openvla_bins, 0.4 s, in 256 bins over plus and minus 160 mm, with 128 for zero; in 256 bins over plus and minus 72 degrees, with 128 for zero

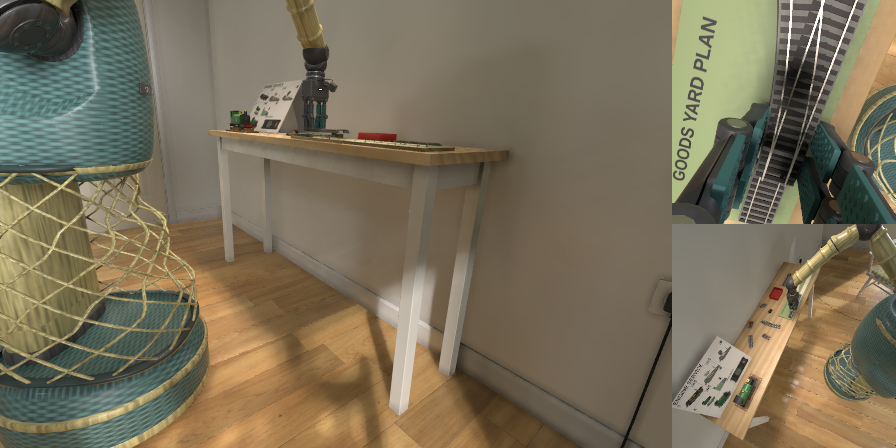R -74 -345 1139, -4 95 30, -77 16 -62, 34. Base. Camera 855, 4 -96 -29

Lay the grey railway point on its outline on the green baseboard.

128 130 128 128 128 128 57 128 128 128
